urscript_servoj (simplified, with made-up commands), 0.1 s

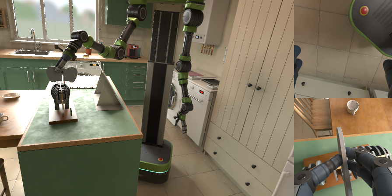R joints 22 31 83 9 -70 116, 695 -522 1158, 17 -55 -82, -88 -45 13, 0, tips 0 -8 144, 12 9 146, -12 9 146. L joints 35 -9 40 0 -66 0, 145 266 628, 8 5 -100, -82 -56 -10, 126, tips 0 75 145, 12 -74 147, -12 -74 147. Torso joints 803. Base. Camera 1662 183 1427, -93 -15 -34, -19 98 9
right: servoj([0.3868, 0.5446, 1.4519, 0.1496, -1.2230, 2.0297])
right: rq_move(255)
right: set_thumb([0.000, -0.008, 0.144])
right: set_index([0.012, 0.009, 0.146])
right: set_middle([-0.012, 0.009, 0.146])
left: servoj([0.6130, -0.1531, 0.7033, -0.0068, -1.1513, -0.0081])
left: rq_move(0)
left: set_thumb([0.000, 0.075, 0.145])
left: set_index([0.012, -0.074, 0.147])
left: set_middle([-0.012, -0.074, 0.147])
set_torso([0.803])
set_base([0.000, 0.000, 0.0000])

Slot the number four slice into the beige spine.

right: servoj([0.3625, 0.6069, 1.3067, 0.2094, -1.1426, 1.9531])
right: set_thumb([0.000, 0.012, 0.133])
right: set_index([0.012, -0.011, 0.136])
right: set_middle([-0.012, -0.008, 0.137])
left: servoj([0.6145, -0.1545, 0.7053, -0.0075, -1.1513, -0.0091])
